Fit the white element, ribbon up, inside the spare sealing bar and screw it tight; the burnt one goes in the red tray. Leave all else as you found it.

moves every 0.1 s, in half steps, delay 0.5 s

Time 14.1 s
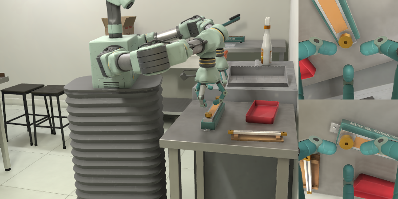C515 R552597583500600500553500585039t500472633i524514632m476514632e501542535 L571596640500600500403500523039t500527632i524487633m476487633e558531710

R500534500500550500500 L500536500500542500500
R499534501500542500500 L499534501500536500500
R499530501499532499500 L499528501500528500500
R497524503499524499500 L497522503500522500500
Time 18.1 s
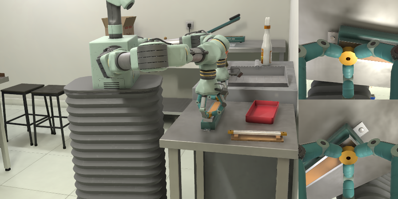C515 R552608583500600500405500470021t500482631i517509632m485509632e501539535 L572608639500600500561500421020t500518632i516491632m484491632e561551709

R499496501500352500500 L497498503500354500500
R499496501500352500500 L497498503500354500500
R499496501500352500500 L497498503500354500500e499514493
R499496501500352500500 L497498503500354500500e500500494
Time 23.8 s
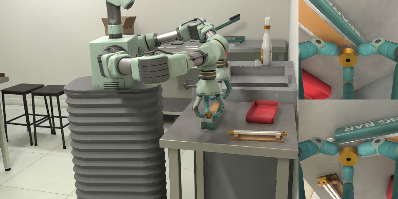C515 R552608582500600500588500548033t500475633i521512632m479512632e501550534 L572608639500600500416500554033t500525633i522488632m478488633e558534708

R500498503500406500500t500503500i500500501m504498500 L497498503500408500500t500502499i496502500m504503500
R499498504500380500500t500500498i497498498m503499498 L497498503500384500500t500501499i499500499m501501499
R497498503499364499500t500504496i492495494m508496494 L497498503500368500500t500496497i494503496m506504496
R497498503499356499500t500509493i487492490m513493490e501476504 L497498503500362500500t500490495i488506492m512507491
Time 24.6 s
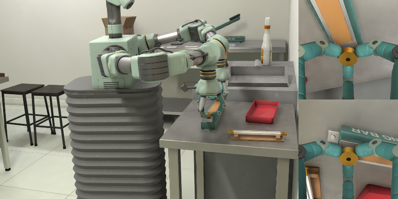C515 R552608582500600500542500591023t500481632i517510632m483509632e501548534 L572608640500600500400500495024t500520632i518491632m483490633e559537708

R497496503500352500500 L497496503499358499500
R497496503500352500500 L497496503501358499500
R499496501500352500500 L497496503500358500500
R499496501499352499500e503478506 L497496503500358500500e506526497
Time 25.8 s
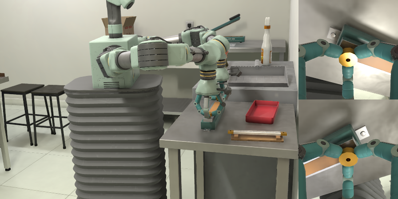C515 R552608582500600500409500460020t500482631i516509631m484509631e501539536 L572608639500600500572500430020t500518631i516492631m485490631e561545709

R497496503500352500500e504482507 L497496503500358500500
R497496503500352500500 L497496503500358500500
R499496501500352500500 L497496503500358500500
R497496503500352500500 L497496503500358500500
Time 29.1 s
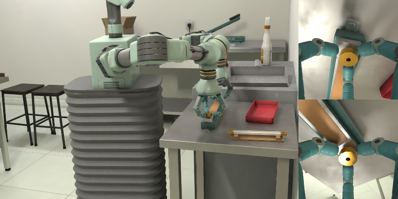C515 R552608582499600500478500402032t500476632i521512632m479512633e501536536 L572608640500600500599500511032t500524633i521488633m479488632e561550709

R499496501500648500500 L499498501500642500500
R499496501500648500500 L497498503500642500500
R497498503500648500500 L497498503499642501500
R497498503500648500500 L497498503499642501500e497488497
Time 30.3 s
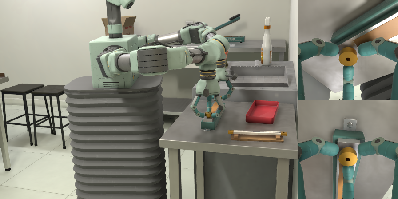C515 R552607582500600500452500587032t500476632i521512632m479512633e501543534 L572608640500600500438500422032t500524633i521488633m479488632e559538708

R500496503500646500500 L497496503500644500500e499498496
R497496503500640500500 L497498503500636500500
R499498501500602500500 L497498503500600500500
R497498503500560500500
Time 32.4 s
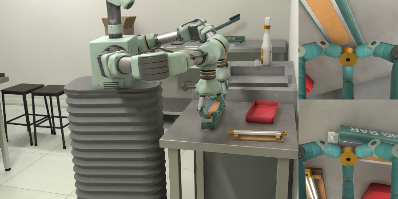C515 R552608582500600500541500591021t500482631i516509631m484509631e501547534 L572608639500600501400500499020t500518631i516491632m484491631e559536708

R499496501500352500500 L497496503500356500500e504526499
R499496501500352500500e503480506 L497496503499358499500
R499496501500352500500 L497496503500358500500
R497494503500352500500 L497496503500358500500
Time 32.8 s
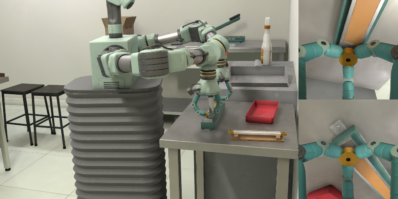C515 R552608582500600500473500596020t500482631i515509631m484508631e501544534 L572608639500600500423500436020t500518631i516491631m484491631e559538708

R497496503500354500500 L497496503500356500500
R497496503500354500500 L497496503501356499500
R497496503500352500500 L497496503501356499500
R497496503500352500500e503480506 L497496503500356500500
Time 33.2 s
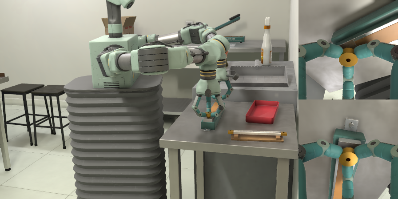C515 R552608582500600500407500537020t500482631i515510631m484508631e501541535 L572608640500600500500500400020t500518631i516492631m484491631e560541709

R497496503500352500500 L497496503500356500500
R499496501500352500500 L497496503500358500500e503534497
R497496503500352500500 L497496503500358500500
R497496503500352500500 L497496503500358500500
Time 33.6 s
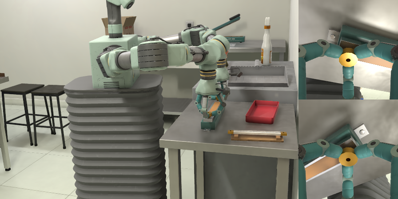C515 R552608582500600500405500469020t500482631i515509631m484508631e501539535 L572608640500600500563500422020t500518631i516492631m484491631e561544709

R497496503500352500500m515494490 L497496503500356500500
R497496503500352500500 L497496503500356500500
R497496503500354500500e504482507 L497496503500356500500
R499496501500354500500 L497496503500358500500
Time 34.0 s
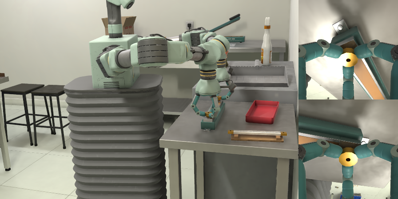C515 R552608582500600500457500410020t500482631i515509631m484508631e501536536 L572608640500600500599500489020t500518631i516492631m484491631e561549709

R499496501500354500500 L497496503500358500500
R499496501500352500500 L497496503500358500500
R499496501500352500500 L497496503500356500500e497542489
R499496501500360500500 L497496503500364500500
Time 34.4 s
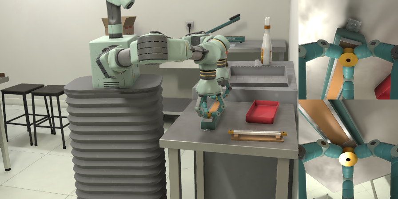C515 R552608582500600500545500410020t500482631i515509631m484509631e501534537 L572608639500600500571500570020t500518631i516491631m484491631e561553709

R497496503500396500500 L497496503500400500500
L497498503500442500500
hold
Rt500507496i488494493m512494493 L497496503
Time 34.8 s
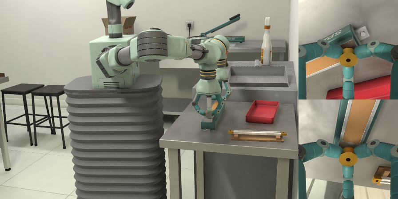C515 R552608582500600500592500460020t500482631i515509631m484509631e501531537 L572608639500600500512500599020t500518631i516491631m484491631e561558709

Ri488494492
hold
Rt500505496i491495494m509495494 Lt500493496i489506493m510507493
R499496501500504500500t500502499i497498498m504498498 L497496503500504500500t500498499i496502498m504502498
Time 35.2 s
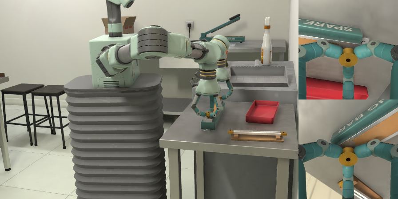C515 R552608582500600500599500514020t500482631i516509631m484509631e501530538 L572608639500600500459500591020t500518631i516491631m484491631e561562708

R499494501500510500500t500499500i501500500m500501500 L497494503500512500500t500501500i501500500m499500500
R499494501500534500500t500498500i501501500m499501500 L497494503500534500500t500502500i502499500m499499500
R497496503499560499500t500497500i502501500m498502500 L497496503499562499500t500503500i502499500m498499500
R497496503499592499500t500497500i502502500m497502500 L497496503499596499500t500503499i502499499m498498499
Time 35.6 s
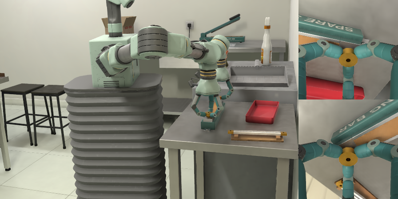C515 R552608582500600500599500515021t500482631i516509631m484509632e501530538 L572608639500600500458500591020t500518631i516491631m484491631e561562708

R497498503500616500500 L497498503499622499500
R497496503500632500500i502501500 L497496503500638500500
R499498501500640500500t500499501m499501500 L497498503500646500500t500501501i502499501m499499501
R499496501500642500500t500499501m499501500 L500496503500650500500t500501501
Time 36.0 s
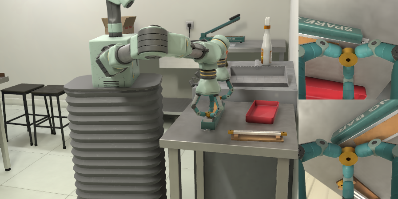C515 R552607582499600500600500505025t500479631i518510632m483510632e501530538 L572607639500600500468500595025t500520632i518490632m482490632e561561708

R499498501500642500500t500499501e504514499 L500498503500650500500t500501501i502499501
R497496503500642500500i501500500m499500500 L500498503500650500500m499500501
R497496503500642500500 L497498503500650500500e499474493
R497496503500642500500 L497496503500650500500
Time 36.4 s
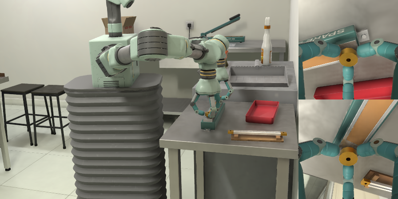C515 R552607582500600500584500446030t500477631i520512632m480512632e501532537 L572607640500600500531500595029t500523631i519489631m480489631e561555709

R497498503500642500500 L497496503500650500500
R499498501500642500500 L497496503500650500500
R497498503500642500500 L497498503500652500500
R497498503499642501500e506514500 L497498503500652500500
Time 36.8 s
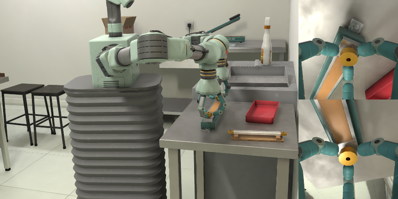C515 R552607582500600500523500403032t500476633i521512632m479512632e501534536 L572607640500600500591500542032t500524632i521488632m479488632e561550709

R497496503499642501500 L497498503500652500500
R497496503500642500500 L497496503499650501500
R499496501499644499500 L499496501499650501500
R499498501499644499500 L499496501500650500500e496484496
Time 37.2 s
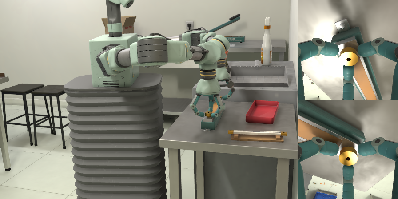C515 R552607582500600501448500415032t500476633i521512632m479512632e501537535 L572607640500600500592500462032t500524632i521488632m479488633e561545709

R499498501500642500500 L499498501500650500500
R497496503500642500500e504510501 L497498503500650500500
R497496503500642500500 L497498503500652500500
R497496503500642500500 L497498503500652500500
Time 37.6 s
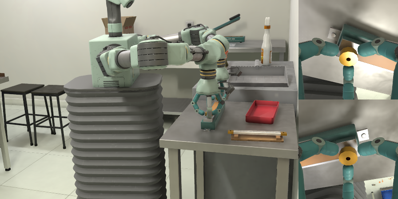C515 R552607582500600501403500476032t500476633i521512632m479512632e501540535 L572607640500600500534500406032t500524632i521488632m479488633e560541709

R499496504500642500500 L497496503500652500500
R499498501500642500500 L499496501499650501500
R499498501500642500500 L497498503499650501500
R499498501500642500500 L500498503500650500500
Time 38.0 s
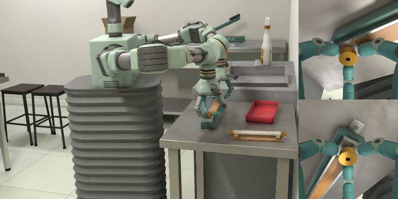C515 R552607582500600500414500551032t500476633i521512632m479512632e501542535 L572607639500600500455500411032t500524632i521488632m479488633e559538708

R497496503500636500500 L497498503500644500500
R497498503500600500500 L497496503500606500500
R497496503500558500500 L497496503
hold
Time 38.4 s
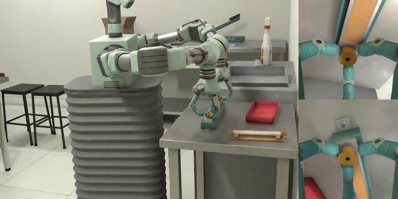C515 R552607582500600500484500599032t500476633i521512632m479512632e501545534 L572607639500600500401500483032t500524632i521488632m479488633e559535708

hold
hold
hold
R499498501500496500500t500505500i497499500m504498500 L497498503500498500500t500496500i496502500m504502500
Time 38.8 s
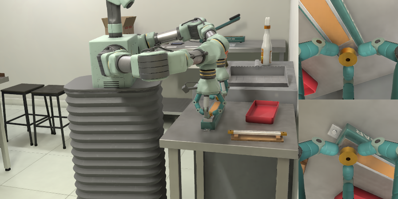C515 R552607582500600500540500592032t500476633i521512632m479512632e501548534 L572607640500600500409500542032t500524632i521488632m479488633e558533707

R499498501500488500500i496498500 L497498503500490500500t500495500
R499498501500466500500t500505500m504498500e501488501 L497498503500466500500i496502500m505502500
R497496503500440500500t500503500i496498500m504498500 L499498501499438499500t500497501i496502500m505502500
R499496504500410500500t500499500i500500501m501500500 L499498501499406499500t500501500i499500499m501501499e504514501
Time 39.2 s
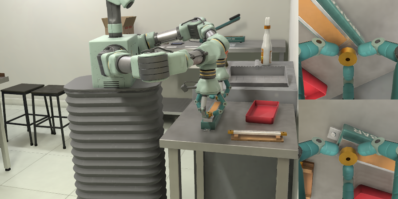C515 R552607582500600500546500589032t500476633i521512632m479512632e501548534 L572607640500600500412500548032t500524632i521488632m479488633e558533707

R497498503500388500500t500503497i494497496m506496496 L497498503500382500500t500497497i493503495m506504495
R499498501500374500500t500507494i489493491m512493491 L497498503500368500500t500492494i487506491m512508491
R499498501500368500500t500511492i485491488m515491488 L497498503500360500500t500489493i484508489m515509488
R497496503500364500500t500510494i486492491m514492490 L497496503500358500500m514509490e504520501
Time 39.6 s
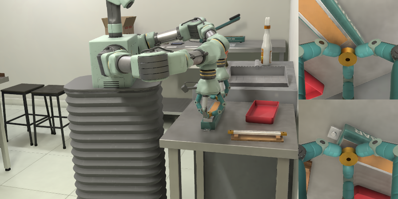C515 R552607582500600500527500596024t500481633i518510633m483510633e501546534 L572607640500600500404500529024t500520633i518490633m483490634e558533707

R497494503499364499500 L497496503500356500500t500491495
R497496503499364499500i487493492 L497496503500356500500i486507491
R497496503500364500500 L497498503500356500500
R497498503500364500500 L497496503500356500500
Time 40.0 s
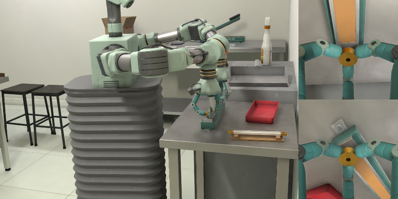C515 R552608582500600500461500592020t500482631i516509630m484509631e501544534 L572607640500600500409500460021t500519631i516491631m484491631e559535708

R497496503500366500500 L497498503500356500500e504524499
R499496501500366500500 L497498503501356499500
R499496501500364500500e501478504 L497498503501356499500
R499496501500364500500 L497496503501356499500
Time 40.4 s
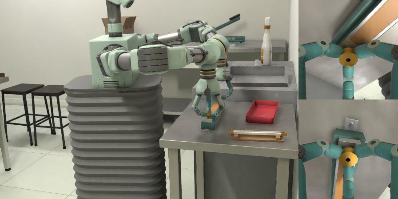C515 R552607582500600500413500549020t500482631i516509631m484509631e501542535 L572607640500600500455500411021t500519631i516492631m484491631e560538708

R497496503500364500500 L497496503500356500500
R497496503500364500500 L497498503499356499500e504532499
R497498503500364500500 L497498503500356500500
R499496501501364499500 L497498503500356500500
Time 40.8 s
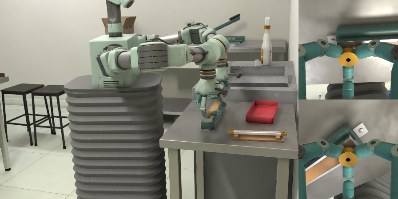C515 R552607582500600500402500478020t500482631i516508631m485509631e501539535 L572607640500600500531500405021t500519631i517492631m484491631e560541709

R499496501500366500500 L497496503500356500500
R497496503500366500500m512492492 L497496503500356500500
R497496503500366500500e503480506 L497498503500356500500
R497498503500364500500 L497498503500356500500
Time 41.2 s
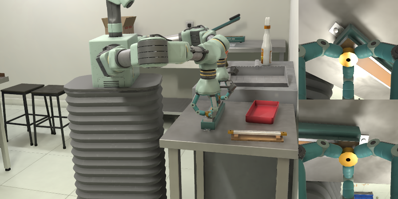C515 R552607582500600500443500418020t500482631i516508631m485509631e501536536 L572607640500600500589500455021t500519631i516492631m484491631e561545709

R497496503500364500500 L497498503500356500500e502540493
R497496503500364500500 L497496503500356500500
R499496501500364500500 L497496503500356500500
R499496501500364500500 L497498503500356500500
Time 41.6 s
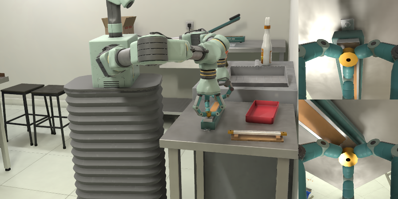C515 R552607582500600500513500401020t500482631i516508631m484509631e501535536 L572607640500600500595500532021t500519631i516492631m484491631e561549709

R497498503500370500500 L497498503500360500500t500491494m513509492
R497494503500390500500 L497496503500384500500
R497494503500416500500 L497492503500412500500
R499490501500438500500 L497492503500438500500
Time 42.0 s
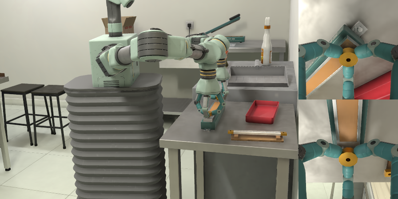C515 R552607582500600500582500443020t500482631i516509631m484509631e501531537 L572607640500600500535500594021t500519631i516492631m484491631e561555709

R499490501500452500500 L497492503500454500500
L497492503500470500500
R497494503500484500500
hold
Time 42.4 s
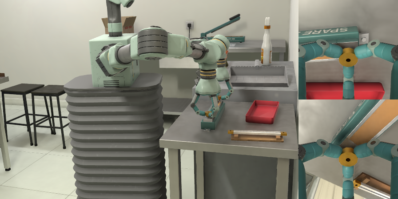C515 R552607582500600500600500494020t500482631i516509631m484509631e501530537 L572607640500600500479500598021t500518631i516491631m484491632e561559709

hold
hold
hold
R497484503499510499500t500508496i488494493m511492493 L497486503500506500500t500492495i488506492m512508491
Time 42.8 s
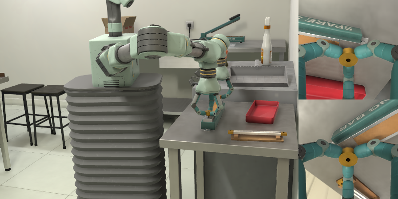C515 R552606582500600500599500515020t500482631i516509631m484509631e501529538 L572606640500600500459500591021t500518631i516491631m484491632e561560708

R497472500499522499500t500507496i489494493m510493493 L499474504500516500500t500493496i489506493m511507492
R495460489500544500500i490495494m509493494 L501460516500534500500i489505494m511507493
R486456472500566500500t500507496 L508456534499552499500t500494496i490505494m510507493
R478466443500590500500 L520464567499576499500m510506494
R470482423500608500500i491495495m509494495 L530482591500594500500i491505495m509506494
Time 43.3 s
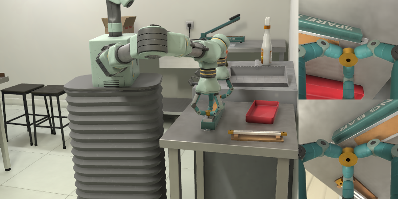C515 R552606582500600500599500515020t500482631i516509631m484509631e501529538 L572606640499600500459500591021t500518631i516491631m484491632e561560708

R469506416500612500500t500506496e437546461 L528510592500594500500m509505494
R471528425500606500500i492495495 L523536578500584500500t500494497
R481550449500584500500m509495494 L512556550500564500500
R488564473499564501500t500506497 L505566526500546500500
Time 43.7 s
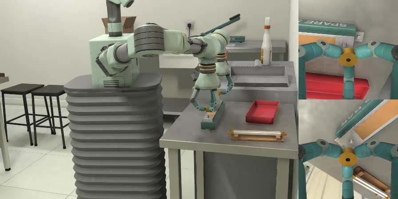C515 R550600577500600500597500477021t500481631i516509631m484508631e496528536 L574600645500600500489500599021t500519631i516491631m484492632e562554712

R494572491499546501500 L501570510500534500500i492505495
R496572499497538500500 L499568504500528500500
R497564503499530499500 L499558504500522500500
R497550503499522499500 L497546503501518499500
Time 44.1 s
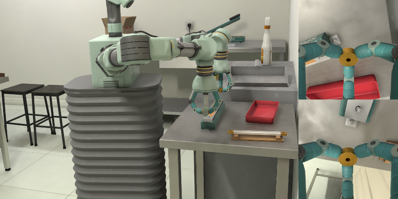C515 R546604566500600501574500432021t500481631i516509631m483508632e487536530 L578604656500600500529500596021t500519631i516491631m484492632e562553725

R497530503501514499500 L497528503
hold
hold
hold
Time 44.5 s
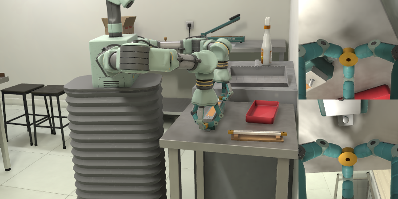C515 R546615565499600500556500417021t500481632i516508631m484508632e487541529 L578616657499600500545500589021t500519631i516492631m484492632e562560726

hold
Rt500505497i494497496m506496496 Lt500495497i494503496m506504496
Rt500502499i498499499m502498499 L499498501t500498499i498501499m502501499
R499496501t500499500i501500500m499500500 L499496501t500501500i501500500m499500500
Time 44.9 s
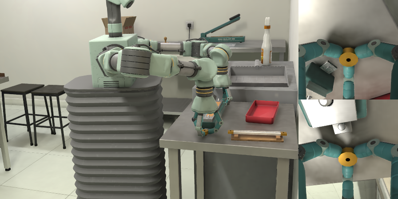C515 R546619565500600500550500414021t500481632i516508631m484508631e488543529 L578619657500600500550500587021t500519631i516492631m484492631e562562726

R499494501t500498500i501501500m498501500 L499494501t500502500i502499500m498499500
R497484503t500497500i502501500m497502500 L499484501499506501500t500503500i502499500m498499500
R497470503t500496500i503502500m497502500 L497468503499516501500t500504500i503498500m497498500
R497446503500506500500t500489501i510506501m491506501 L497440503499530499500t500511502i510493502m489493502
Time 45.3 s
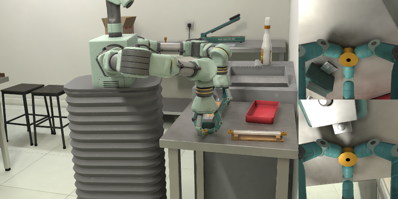C515 R546619565500600500550500414022t500481631i517509631m483509631e488543529 L578619657500600501550500587022t500519631i517491631m483491632e562562726

R494430503500518500500 L496418501499544499500t500513507i513492507m487492507
R486432503500546500500 L489408483500560500500t500510506m489493506
R479446501499578501500i503502501 L481410460500574500500i506496504
R475462500499602501500 L469436425500584500500t500502501
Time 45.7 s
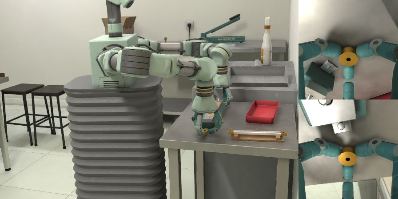C515 R546618565500600500550501414028t500477632i519510631m481510632e487543529 L578617657499600500552500585028t500523631i519490631m481490632e562560726

R472474500499616501500m499501500e482500495 L458462396500588500500e496468398
R470478501500620500500e480502494 L449484376500590500500
R470480501500622500500 L445494369500590500500
R469480502500624500500 L444498368500590500500
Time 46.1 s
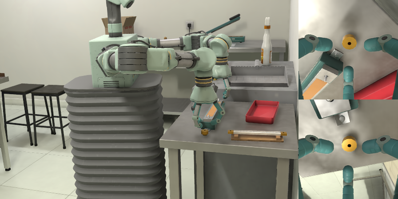C515 R545608565500600501532501405047t500468633i528515632m473515633e485540528 L577605655500600500574500567055t500535638i531483638m469482638e562550724

R469480502500624500500 L445498369499588499500
R469480502500624500500 L448506378499582499500
R470480501500624500500 L453516395497572500500
R470480501499622501500 L467532429500550500500
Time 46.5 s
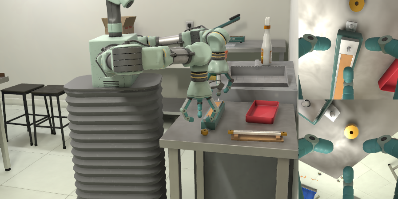C515 R540605564500600500469500405048t500468633i528516633m472516633e481541527 L570600637500600500597500524057t500536638i532482638m468482638e560545707

R472480502499622501500 L482542462
R472482502499616501500 L492544486499512499500
R475482502500606500500e483504497 L496540499497504500500
R480486503500584500500e486502497 L497526503
